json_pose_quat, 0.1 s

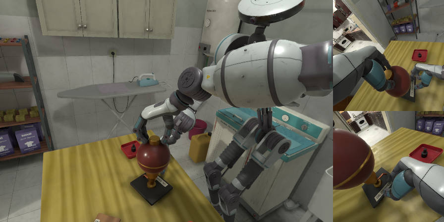R 578 134 35, 19 74 -65, 86 -45 -26, 12, tips 21 35 153, 23 81 154, 9 54 93. L 614 182 246, -1 0 -100, -90 44 1, 46, tips 21 -25 153, 30 -91 155, 6 -91 154. Camera 777 709 639, -31 -83 -45, -95 31 9
{"right": {"position": [0.578, 0.134, 0.035], "rotation": [0.311, -0.802, -0.425, -0.283], "gripper": 0.012, "thumb": [0.021, 0.035, 0.153], "index": [0.023, 0.081, 0.154], "middle": [0.009, 0.054, 0.093]}, "left": {"position": [0.614, 0.182, 0.246], "rotation": [0.005, 0.529, -0.849, -0.004], "gripper": 0.046, "thumb": [0.021, -0.025, 0.153], "index": [0.030, -0.091, 0.155], "middle": [0.006, -0.091, 0.154]}}

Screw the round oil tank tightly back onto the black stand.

{"right": {"position": [0.578, 0.134, 0.012], "rotation": [0.315, -0.810, -0.419, -0.261], "gripper": 0.028, "thumb": [0.021, 0.034, 0.153], "index": [0.013, 0.111, 0.154]}, "left": {"position": [0.620, 0.183, 0.244], "rotation": [0.004, 0.674, -0.739, -0.004], "thumb": [0.021, -0.024, 0.153]}}
